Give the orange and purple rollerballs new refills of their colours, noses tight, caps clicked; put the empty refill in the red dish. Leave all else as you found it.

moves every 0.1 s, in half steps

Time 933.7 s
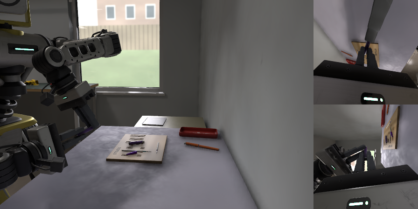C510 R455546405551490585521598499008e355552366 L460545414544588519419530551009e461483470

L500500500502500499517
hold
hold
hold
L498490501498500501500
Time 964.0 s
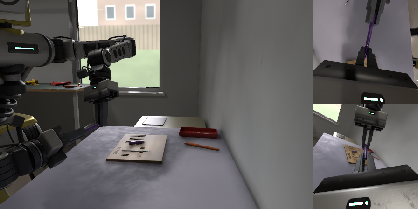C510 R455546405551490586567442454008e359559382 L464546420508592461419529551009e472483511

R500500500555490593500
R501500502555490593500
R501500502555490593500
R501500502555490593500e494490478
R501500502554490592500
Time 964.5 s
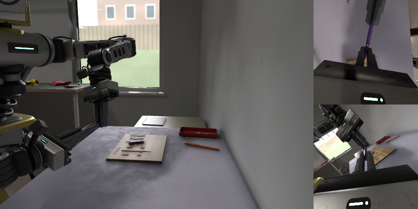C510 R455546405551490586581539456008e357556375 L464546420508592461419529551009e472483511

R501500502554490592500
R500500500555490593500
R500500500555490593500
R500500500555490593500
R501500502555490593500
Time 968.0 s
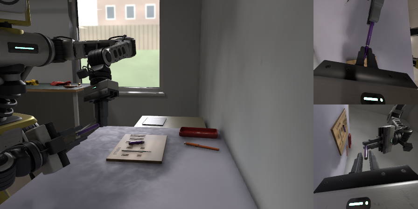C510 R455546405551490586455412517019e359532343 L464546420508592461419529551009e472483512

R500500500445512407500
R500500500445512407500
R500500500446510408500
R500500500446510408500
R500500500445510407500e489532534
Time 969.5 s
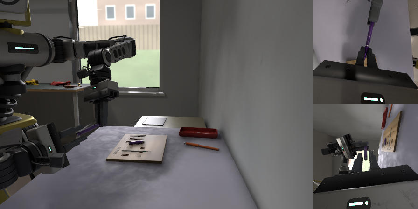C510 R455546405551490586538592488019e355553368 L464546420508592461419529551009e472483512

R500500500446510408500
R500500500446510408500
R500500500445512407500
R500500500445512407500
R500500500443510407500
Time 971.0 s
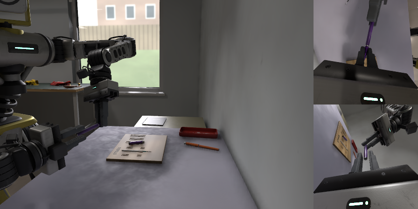C510 R455546405551490586496401490019e361560387 L464546420508592461419529551009e472483512

hold
R500500500500500500481
hold
hold
hold
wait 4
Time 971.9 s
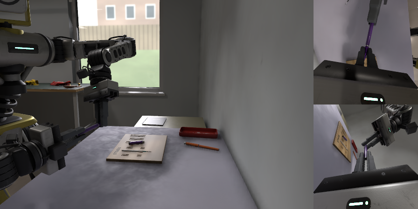C510 R455546405551490586496401490008e361560387 L464546420508592461419529551009e472483512

R500500500522496538500e499498498 L500498500
R500500500546492578500 L502498499
R500502500555490593500 L502498499499500498500
R500502500555488593500
R500502500555488593500
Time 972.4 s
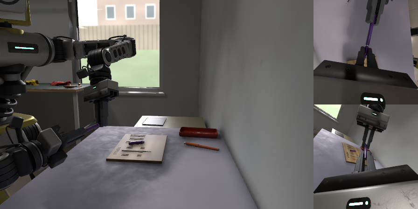C510 R455546405551490586562435456008e359559383 L464546420509591460419530551009e472483512

R500500500554490592500e492494479
R500500500554490592500
R499500498555488593500
R499500498555488593500
R500500500553490594500
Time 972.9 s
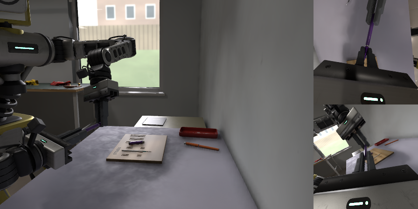C510 R455545405551490586584529454008e357556376 L464546420509591460419530551009e472483512

R500500500553490594500e493490475
R500502500555490593500
R500502500555490593500
R499502498555488593500
R499500498554488592500
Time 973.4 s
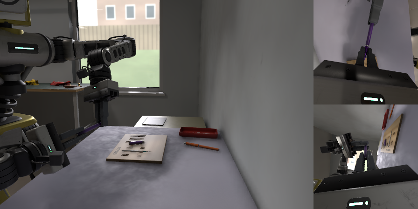C510 R455546405550489586527596496008e355553368 L464546420509591460419530551009e472483512

R500500500552490593500
R500500500553490594500
R500502500553488594500
R501502497553488594500
R499502498553490594500e499476470
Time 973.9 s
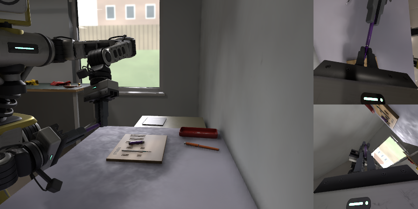C510 R455545405550489586444572542008e355546358 L464546420509591460419530551009e472483512

R499502498553490594500
R500502500552490593500
R500502500552490593500
R500502500553488594500
R500502500555488593500
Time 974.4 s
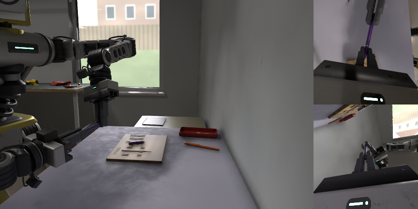C510 R455545405551490586415480548008e356539350 L464546420509591460419530551009e472483512

R499502498555490593500 L500498500
R499502498553488594500
R500500500552488593500e510474475
R500502500552490593500
R498500501555490593500
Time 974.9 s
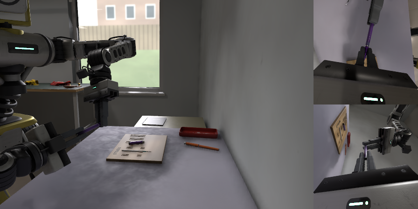C510 R455546405551490585466407509008e359532343 L464546420508591460419530551009e472483512

R499500498555488593500
R500500500550488587500
R500502500530494554500
R500502500509498520500
hold
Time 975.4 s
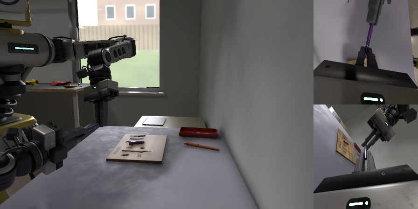C510 R455545405551490586516403479008e361527339 L464546420509591460419530551009e472483512

hold
R499502498498500501511
hold
hold
hold
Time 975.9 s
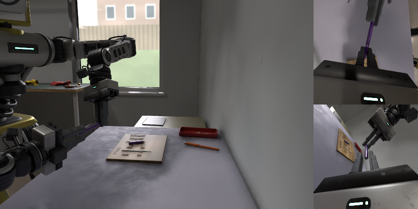C510 R455546405551490586516403480019e361527339 L464546420509591460419530551009e472483512

R501498502497502493500
R501498502477504460500
R498498501456508426500
R498500501447510410500
R500500500446510408500
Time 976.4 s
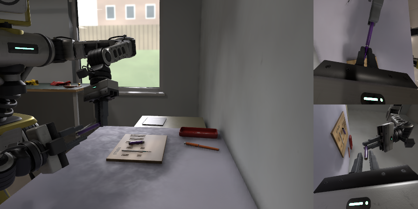C510 R455546405551490586462408512019e360530341 L464546420509591460419530551009e472483512

R500500500446510408500
R500500500445512407500
R500500500445512407500
R500500500445510407500
R500500500445510407500e490532531
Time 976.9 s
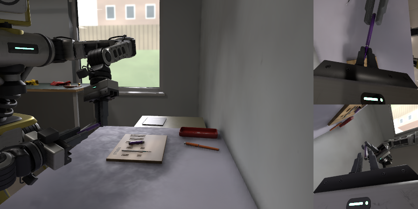C510 R455546405551490586414484549019e357537347 L464546420509591460419530551009e472483512

R500500500446510408500
R500500500446512408500
R500500500446512408500
R501500502445510407500
R501500502443510407500
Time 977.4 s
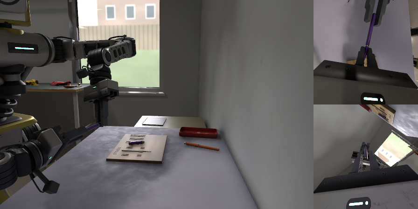C510 R455546405550490586447575540019e355545356 L464546420509591460419530551009e472483512

R500500500446512408500e496528539
R500500500446512408500
R500500500445510407500
R500500500445510407500
R500500500446510408500
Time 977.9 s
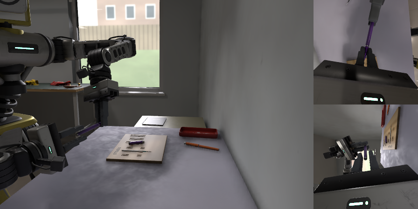C510 R455546405551490586530595493019e355551366 L464546420509591460419530551009e472483512

R500500500446510408500
R500500500445512407500
R500500500445512407500
R500500500445510407500e508516536
R500500500445510407500
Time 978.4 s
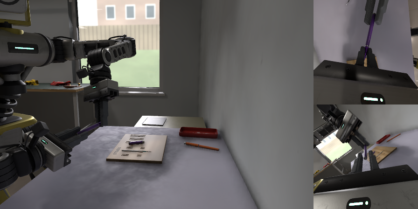C510 R455546405551490586585525453019e357556374 L464546420509591460419530551009e472483512

R501500502446510408500
R501500502444510409500
R500500500445512407500
R500500500445512407500
R500500500445510407500
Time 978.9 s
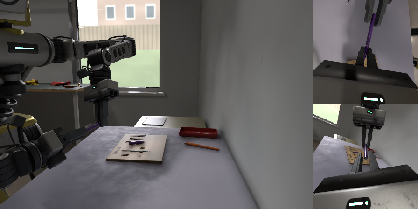C510 R455546405551490585559432457019e359558382 L464546420509591460419530551009e472483512

R500498500443510407500e512508525
R500500500445510407500
R500500500448510414500
R500500500468506446500
R500500500489502481500
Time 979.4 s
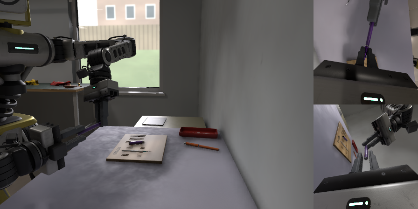C510 R455546405551490586497401490019e361560387 L464546420509591460419530551009e472483512

R500500500
R500500500500500500500
R500500500500500500481
R500500500
hold
hold
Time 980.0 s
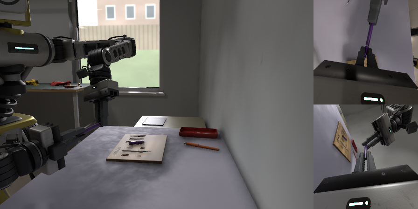C510 R455546405551490585496401490008e361560387 L464546420509591460419530551009e472483512

hold
hold
R500500500522496538500
R500500500546490578500 L500500500501500502500
R500500500554488592500
R500500500555490593500e492494484
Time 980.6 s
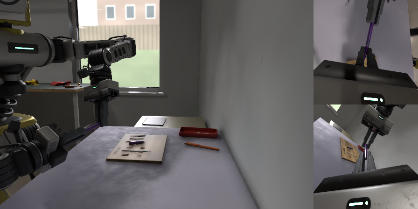C510 R455546405551490586548421462008e360559383 L464546420508592460419529551009e472483512

R500500500555490593500
R500502500555490593500
R500502500555490593500
R500500500555488593500
R500500500552488593500 L500500500
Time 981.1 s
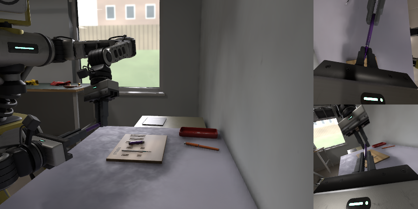C510 R455546405551490586586510450008e357557377 L464546420508592461419529551009e472483512

R500500500552490593500e493490475
R500500500555490593500
R500500500555490593500
R502500499555490593500
R500500500555490593500
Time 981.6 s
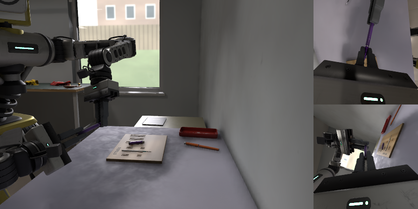C510 R455546405551490586543589486008e355553369 L464546420508592460419529551009e472483512

R500500500555490593500
R500500500553490594500
R502500499552490593500
R502500499554490592500e499480470
R500502500555490593500
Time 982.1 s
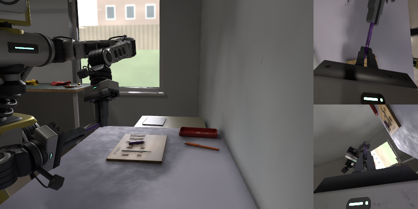C510 R455546405551489586459584535008e355548360 L464546420508592460419529551009e472483512

R500500500555490593500
R500500500553488594500
R500500500553488594500
R500502500554490592500
R500502500554490592500e506476475
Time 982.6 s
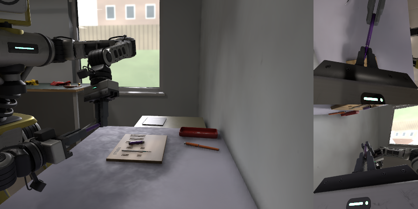C510 R455546405551489585414500551008e356540351 L464546420508592461419529551009e472483512

R500500500553488594500
R500500500555488593500
R500500500555490593500
R500500500555490593500
R500498500555488593500
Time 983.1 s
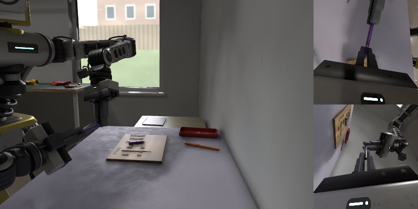C510 R455546405551490586450415520008e358532344 L464546420508592461419529551009e472483512

R500500500555488593500
R500500500555490593500e510480484
R500500500552490586500
R500500500533494555500
R500500500512498521500
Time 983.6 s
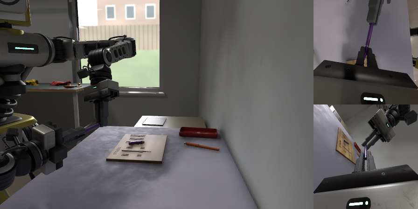C510 R455546405551490586515403480009e361527339 L464546420508592461419529551009e472483512

hold
hold
L500500500499500498517
R500500500
hold
hold
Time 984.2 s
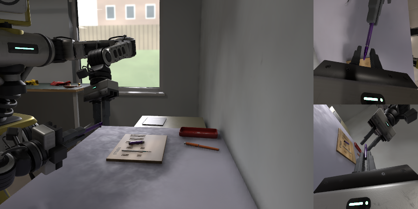C510 R455546405551490586516403480008e361527339 L464546420508591460419529551026e472483512

R500500500488502479500 L496488502
R500500500466506443500 L490468502
R500500500453510418500 L492456521504508498509
R500500500448510412500 L501454553512520497500
R500500500447510410500 L517474578516526492500
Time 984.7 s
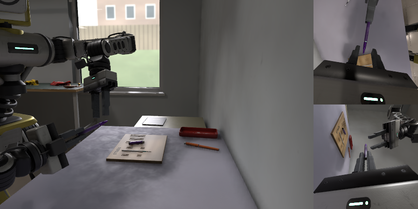C510 R455546405551490586464407511008e359531342 L463538425507593463423529558035e471478516

R500498500447510410500e487528524 L532504591516528486500
R500500500447510410500 L538528595515528489500
R501500502447510410500 L539542592516528497500
R500500500447512410500 L535548583515528508500
R500500500447512410500 L530548572514528516500
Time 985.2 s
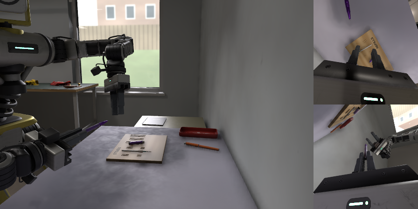C510 R455546405551490585415479548008e356538348 L472545449503597475443522579035e467481535

R500500500447510410500 L523548562512528521500e492518521
R500500500447510410500 L519548555510526526500
R500500500447510410500e496532537 L517550550508524527500
R501500502447510410500 L514556544507524525500
R500500500447510410500 L511556532507522519500
